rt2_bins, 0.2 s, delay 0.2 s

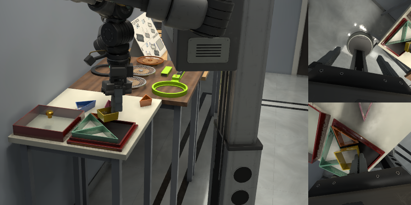R 294 -296 83, 9 4 -99, -91 -41 -10, 2. L 291 77 284, 0 0 -100, 0 -100 0, 110. Camera 327 1362 821, -10 -91 -39, -99 10 2

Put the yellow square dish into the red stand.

0 128 128 119 128 128 128 255 128 128 128 128 128 128 0
